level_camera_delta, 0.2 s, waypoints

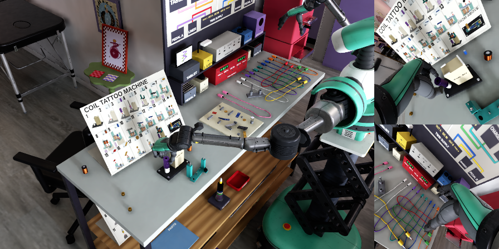R 535 752 1646, 0 100 -1, -85 0 52, 96, tips 15 -12 123, 21 106 124, 4 106 125, -13 107 122, -28 104 102. L -85 965 930, -4 100 1, 75 4 -66, 17, tips 16 -24 125, 15 -69 126, 7 -43 67, -10 -42 58, -22 -41 52. Base. Camera 1950, 0 65 76, 100 0 0

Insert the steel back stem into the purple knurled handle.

R500500500 L500500500500500500501t499500500i500499500m499500506r500501507l500501503 B500500500
